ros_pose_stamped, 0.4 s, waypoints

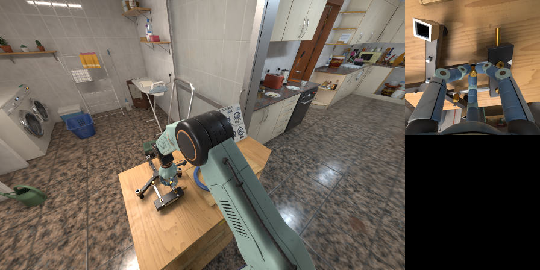R 526 152 61, -1 0 -100, -88 47 1, 9, tips 0 -11 146, 12 7 146, -10 7 146. Base. Camera 50 175 713, 74 -33 -59, -41 -91 0
pose: {position: {x: 0.5263, y: 0.1524, z: 0.0610}, orientation: {x: 0.514, y: -0.858, z: -0.002, w: 0.003}}
gripper: {position: 0.0088}
thumb: {thumb_x: 0.0000, thumb_y: -0.0110, thumb_z: 0.1460}
index: {index_x: 0.0121, index_y: 0.0071, index_z: 0.1460}
middle: {middle_x: -0.0103, middle_y: 0.0065, middle_z: 0.1461}
base: {forward: 0.0000, left: 0.0000, turn_left: 0.000}

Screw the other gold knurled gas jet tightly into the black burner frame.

pose: {position: {x: 0.5259, y: 0.1520, z: 0.0613}, orientation: {x: 0.100, y: -0.995, z: 0.000, w: 0.003}}
gripper: {position: 0.0000}
thumb: {thumb_x: 0.0010, thumb_y: -0.0016, thumb_z: 0.1411}
index: {index_x: -0.0011, index_y: -0.0007, index_z: 0.1386}
middle: {middle_x: 0.0012, middle_y: 0.0007, middle_z: 0.1402}
base: {forward: -0.0005, left: 0.0004, turn_left: 0.000}
